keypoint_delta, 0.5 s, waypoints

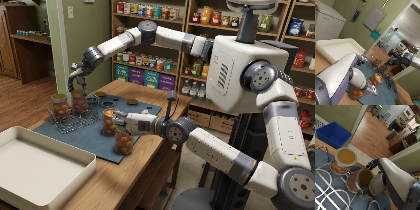R -363 485 1047, 2 100 0, -88 2 48, 80, tips 15 -1 124, 24 95 126, 6 95 125, -10 40 66, -22 39 59. L -63 396 703, -32 26 91, 94 0 34, 95, tips 15 9 124, 21 -101 126, 4 -102 126, -13 -103 122, -28 -102 104. Base. Camera 623, 4 45 89, 100 -8 0

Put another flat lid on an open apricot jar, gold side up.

R511474545493502501501500497t500500500i500499500m500500500r500500500l501500499 L500500500496500498504500501t500500500i500499500m500500500r500500500l499499500 B500500500
